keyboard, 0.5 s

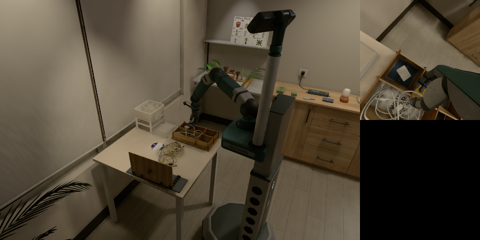R 90 1050 1699, -38 79 -48, 55 61 56, 23, tips 15 28 124, 24 66 125, 6 66 126. Base. Camera 1151, 0 51 86, 100 0 0

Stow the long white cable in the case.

> x20 thumb 0 8 0 index 0 -6 0 middle 0 -9 0
